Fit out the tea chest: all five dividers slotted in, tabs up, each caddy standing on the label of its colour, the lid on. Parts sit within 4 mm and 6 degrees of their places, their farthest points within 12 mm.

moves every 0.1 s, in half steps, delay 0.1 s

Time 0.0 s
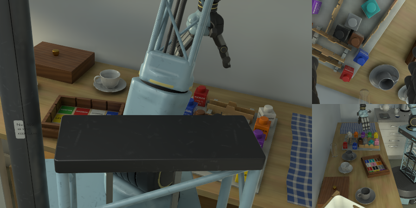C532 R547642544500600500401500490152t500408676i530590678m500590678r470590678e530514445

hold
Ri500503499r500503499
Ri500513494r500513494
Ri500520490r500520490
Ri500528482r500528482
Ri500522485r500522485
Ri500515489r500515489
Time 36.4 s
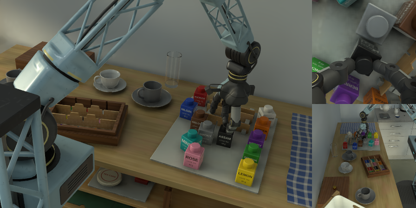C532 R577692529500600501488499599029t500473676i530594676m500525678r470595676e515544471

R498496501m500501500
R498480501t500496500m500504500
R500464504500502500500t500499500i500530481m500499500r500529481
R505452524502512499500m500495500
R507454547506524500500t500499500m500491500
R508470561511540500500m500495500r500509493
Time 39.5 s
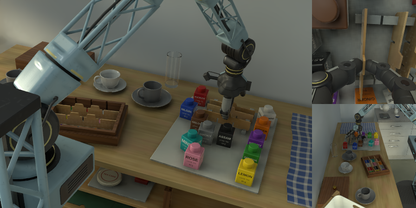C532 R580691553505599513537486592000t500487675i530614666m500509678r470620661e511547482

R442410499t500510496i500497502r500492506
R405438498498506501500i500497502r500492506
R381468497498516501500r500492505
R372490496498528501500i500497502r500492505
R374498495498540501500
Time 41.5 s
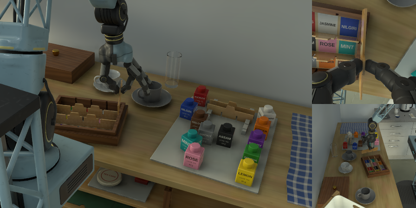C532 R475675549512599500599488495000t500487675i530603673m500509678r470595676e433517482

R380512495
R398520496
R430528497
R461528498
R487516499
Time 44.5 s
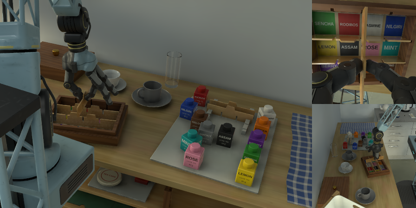C532 R450681549510599500599490489000t500487675i530603673m500509678r470595676e424518483

hold
R500500500
hold
hold
R518504495
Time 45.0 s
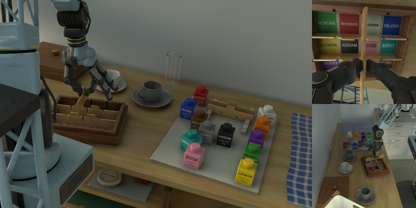C532 R450679549510599499599490489000t500487675i530603673m500509678r470595676e424518482

R538508492502500499500
R570514486504500499500
R595518480506500500500
R613524476506500500500
R618526474508500499500
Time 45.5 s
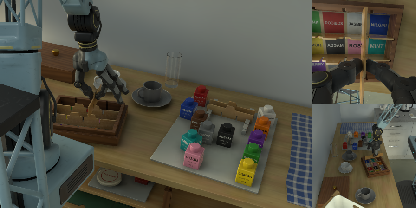C532 R465682546511599502599490489000t500487675i530603673m500509678r470595676e433518485

R619528476508500499500e550514524
R621532475508500499500e543520533
R614542478506500498500e545528545
R601550478e553534548
R570550486e546532542
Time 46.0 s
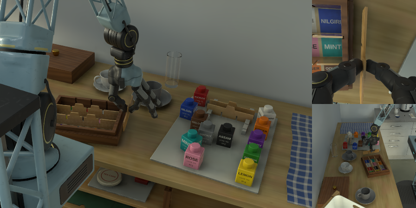C532 R495691540511599508599490489000t500487675i530603673m500509678r470595676e447524493

R538542492e537526531
R512524498e521514516
Re507504506
R498500501502500499500
hold
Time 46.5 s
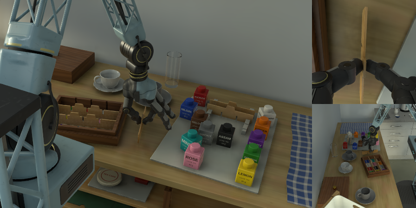C532 R502698539511599508599490489000t500487675i530603673m500509678r470595676e453528498

hold
R500508500
R499518498
R502522499499500503500
R502520499
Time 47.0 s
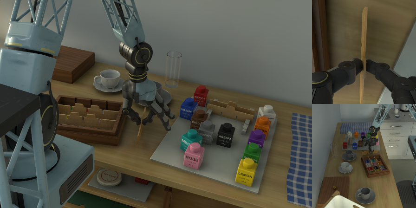C532 R502701539511599509599490488000t500487675i530603673m500509678r470595676e455529499

R500516500
R499512498
R500506500
R500502500
hold
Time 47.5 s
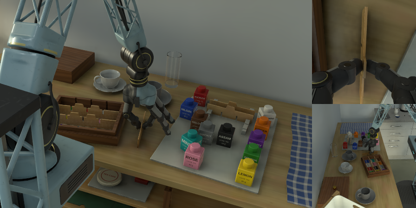C532 R502704539510599508599491489000t500487675i530603673m500509678r470595676e457531500

hold
Rt500505498i500502499m500491497
Rt500501500i500501500m500499500
Rt500499500m500501500
Rt500499500
Rt500498500i500499501m500500499
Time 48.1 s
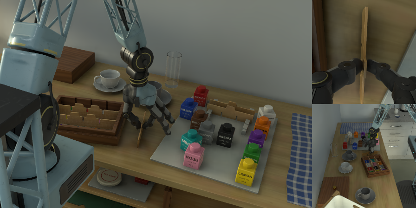C532 R502704539510599508599491489001t500486676i530604673m500511679r470595676e457531500

R500500500i500500501m500501500r500502499
Rt500495500i500503498m500505500r500505497
Rt500495500i500511492m500506500r500516491
Rt500496500i500516488r500520488
Rt500499500i500515489m500502500r500519488
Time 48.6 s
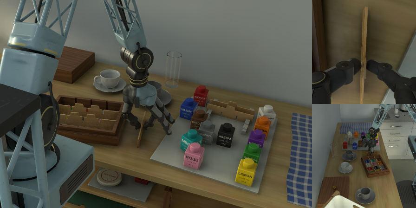C532 R502704539510599508599491489011t500481676i530606672m500515678r470604671e457531500

Rr500515489
Ri500506495
Ri500505496r500506495
Ri500505496
R498496501497500499500
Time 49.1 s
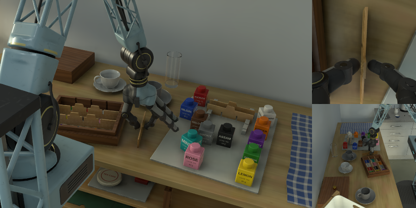C532 R502704539510599508599491489012t500481676i530617664m500516678r470623658e457531500

R499490503493500498500i500505496r500501499
R498484505488500496500i500505495
R496484506486500497500
R498486505488500496500i500504496
Ri500503497
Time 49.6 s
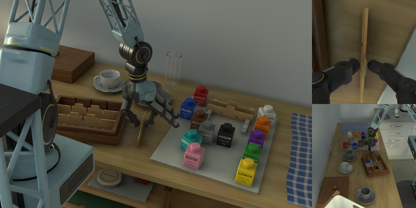C532 R501701539512599501599488489012t500481676i530620661m500516678r470624657e446532505

Ri500503497
hold
R500500500t500503500i500505495m500496500
Rt500505500m500495500
Rt500505500m500495500
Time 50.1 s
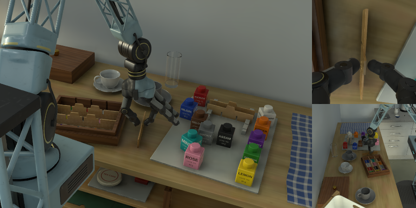C532 R501701539513599499599487490010t500482676i530619662m500515678r470624657e444533506

Rt500505500m500495500
Rt500505500m500495500
Rt500502500m500498500
Rt500503498i500505496m500493497r500499501
Rt500507496i500501499m500487493r500494505
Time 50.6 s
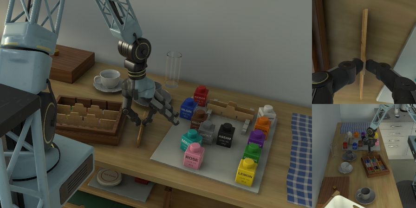C532 R501700539513599499599487490001t500487676i530619662m500511679r470624657e444533506

Rt500511495i500497503m500482491r500493506
Ri500493506r500492506
Ri500493505r500492506
Ri500493505r500492506
Rr500492505
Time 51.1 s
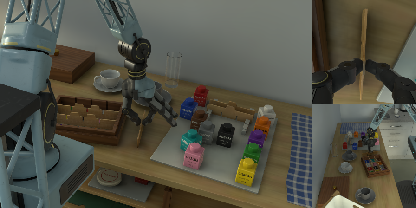C532 R501701539513599499599487490000t500488675i530611668m500509678r470615665e444533506

Ri500499500r500492505
Rr500492505
Rr500492505
Rr500492505
R500496500i500505497r500492504
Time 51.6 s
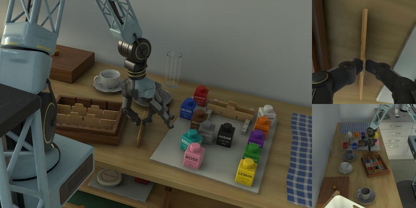C532 R501701539513599499599487490000t500488675i530602674m500509678r470603673e444533506

R500482500
R498464501
R490434502r500498501
R478414504
R448414509
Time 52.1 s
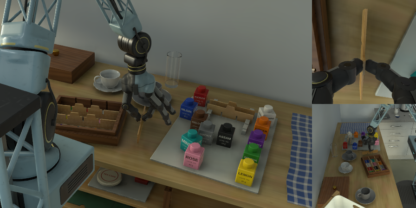C532 R500691540513599499599487489000t500488675i530607671m500509678r470596676e438526497

R420430516499500503500
R395456521
R384476521499500503500
R376492522500500504500
R376500524
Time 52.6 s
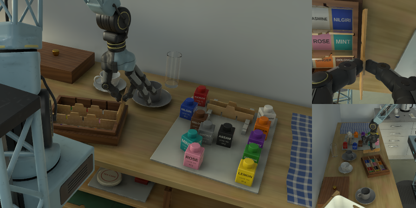C532 R477678544512599499599488489000t500488675i530607671m500509678r470595676e422520486

R385506523
R395508521
R420512516e460508501
R450514509e474510506
R478512504e490506506
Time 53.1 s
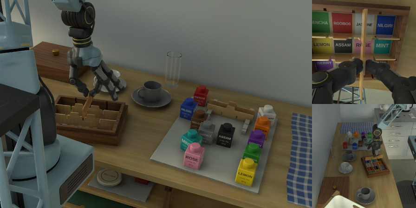C532 R451680549511599499599489490000t500488675i530607671m500509678r470595676e411521485

Re500502504
R500500500501500502500
hold
hold
R499508498
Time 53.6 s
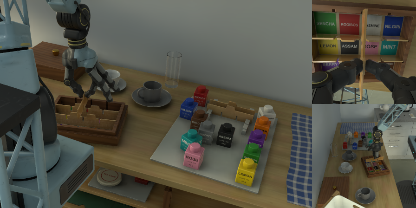C532 R450681549510599499599490489000t500488675i530607671m500509678r470595676e411521485

R499518498
R499526498
R500526500
R502524499
R502522499
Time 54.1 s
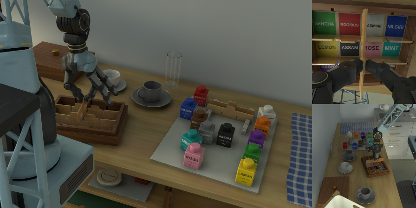C532 R449686549510600499599490489000t500488675i530607671m500509678r470595676e411524490

R500520500
R500518500
R500512500
hold
hold
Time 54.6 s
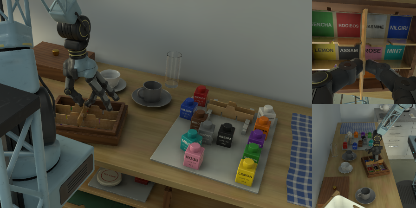C532 R450690549510600499599490489000t500488675i530607671m500509678r470595676e411526493

hold
R500508500
R500516500
R502520499
R502516499
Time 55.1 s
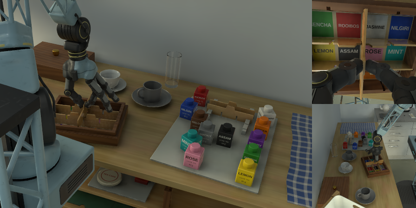C532 R449693549510600499599490490000t500488675i530607671m500509678r470595676e411527495

R500510500
R500504500
hold
hold
R500506500
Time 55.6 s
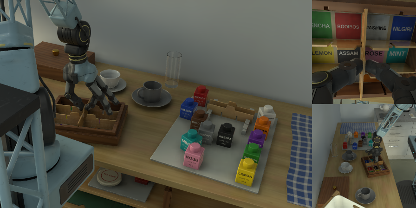C532 R450694549510600499599490490000t500488675i530607671m500509678r470595676e411528496

R500514500
R500518500
R500514500t500508497m500488495
R500508500t500503499m500496498
R500504500t500499500m500501500
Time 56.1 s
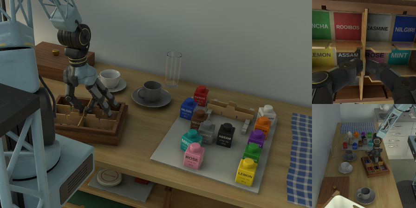C532 R449698549510600499599490490000t500487675i530607671m500510678r470595676e412530499

hold
Rt500499500
Rt500499500m500500499
R500496500t500497500m500502500
R500482500t500495500m500504500
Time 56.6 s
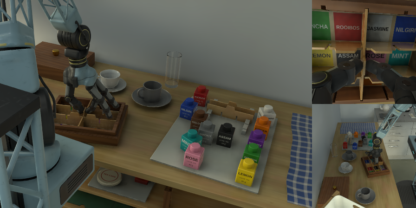C532 R449698549510600499599490490003t500486676i530607671m500512678r470595676e412530499

R504462500t500498500m500501500
R522440502t500497500i500508494m500504500r500513493
R547430505i500511492r500517491
R582442511500496500500i500509493r500520487
R609464516498492501500r500516489
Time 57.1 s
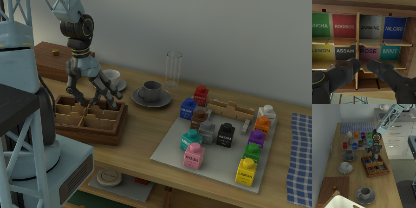C532 R456685550510600500599490490011t500482676i530613667m500516678r470608670e416523491

R625484518499478498500i500506495r500513490
R628494519500466496500i500508493r500509493
R622498517500458494500i500507494
R617500515500456494500r500502498
R612500517502456493500r500501499
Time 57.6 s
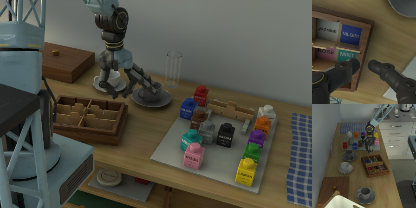C532 R486682555512599502598488515012t500481676i530623658m500517678r470624658e434525496

R608500514504456494500i500501499r500501499
R606500513504458494500e567510506
R601500512502460495500e565512507
R598500514502462495500e570512503
R598500514505462496500e579510493
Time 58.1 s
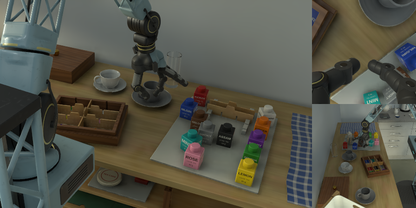C532 R513682559515599508585483550013t500481676i530624657m500517678r470624657e453528497

R597500512505462496500e584512489
R594500511505462496500e583514487
R595500513505464496500e573518494
R598500514505464496500e565524501
R598500514505462496500e571526496
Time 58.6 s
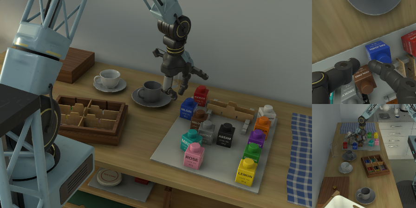C532 R538682562514598516563479574013t500481676i530625657m500517678r470624657e472532496

R599500513506462498500e585528487
R606500513506464498500
R613502516504472499500
R619504519504482499500
R619506519
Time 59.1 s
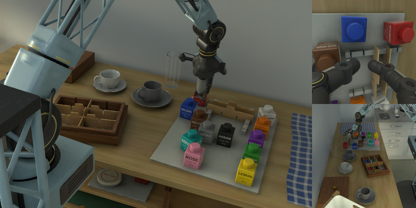C532 R565682566510597522538476589013t500481676i530625657m500517678r470624657e493542494

R609508516502498499500
R582512511
R550514508
R522510502
hold
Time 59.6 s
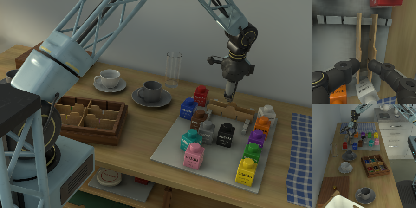C532 R586685569509597523537475590013t500481676i530625657m500517678r470624657e504552496

R500498500
R500498500
hold
R500508500
R498522501
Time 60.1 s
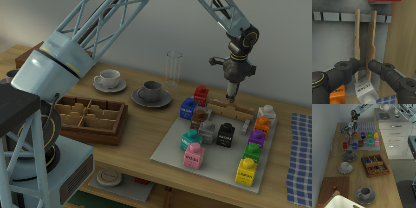C532 R586685569510597523537475590013t500481676i530625657m500517678r470624657e504552496

R498540501
R500552500
R499552498t500503500m500497500
R499540498t500505500m500495500
R498524501
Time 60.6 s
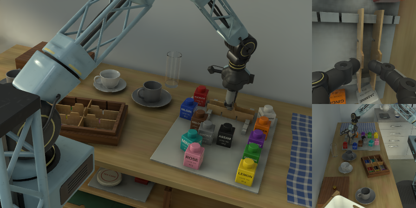C532 R586696569509597523537475590010t500482676i530625657m500516678r470624657e508557498

Rt500505500m500495500
R498502501t500505500m500495500
Rt500505500m500495500
R500490500t500502499i500499501m500496498r500499500
R500472500t500505497i500494505m500489495r500495504
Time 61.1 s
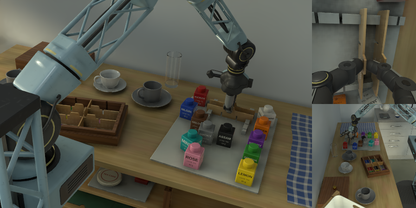C532 R586698569510597523537475589001t500487676i530625657m500511679r470624657e508558498

R497442499t500509495i500493506m500483491r500493506
R490412497t500510495i500492506r500492506
R464402495t500511495i500492506m500483492r500492506
R424416486i500492506m500484493r500492506
R391444480498510501500i500492505r500492505e411424485
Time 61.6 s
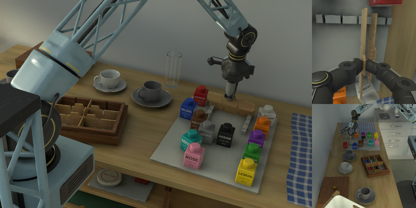C532 R582680568510597524537474589000t500488675i530615665m500509677r470614665e498544493

R376470479498526501500i500492505r500492505e395434500
R376490479497540503500i500492505r500492505e393446511
R385498480495546504500i500492505r500492505e410458505
R396498480495546504500i500492505r500492505e428464496
R399500483494544502500i500493504r500492504e438470490
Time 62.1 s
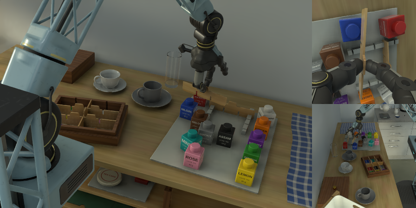C532 R552675563514597519560476576000t500488675i530603673m500509677r470603673e475531492

R400500485497544503500e444472489
R400500485497544503500e446476489
R402500484497544503500r500497501e451478489
R402500484497544503500e448480492
R402500484497544503500e437484498
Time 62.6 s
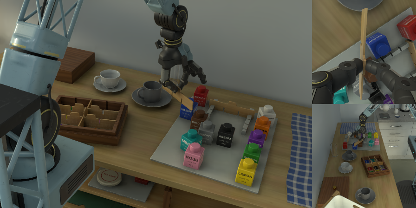C532 R527675559518598511585479548000t500488675i530597676m500509677r470595676e461524489

R399500483497544503500
R399500483497546503500
R397498482498548505500
R394500481500548504500
R388502481500542504500
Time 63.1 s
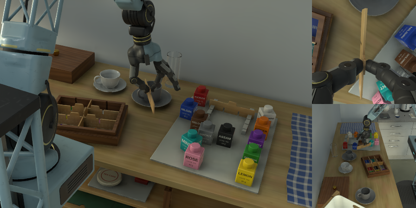C532 R501675554517598502598483510000t500488675i530597676m500509677r470594676e443521488

R378504478499532503500
R376508479499522503500
R378514478
R398522481
R433528487
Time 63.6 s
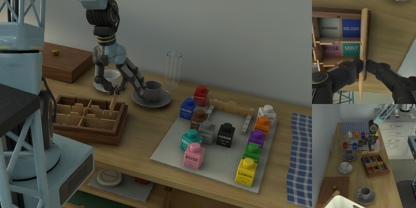C532 R471677548516599499598484489000t500488675i530597676m500509677r470594676e427518484

R466526494
R489514498
hold
hold
hold
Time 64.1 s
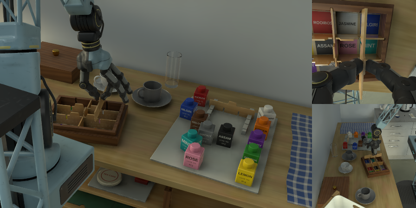C532 R464681547516599499598484489000t500488675i530597676m500509677r470594676e425519485

R503508501
R503516501499500503500
R503526501
R502528499
R499526498
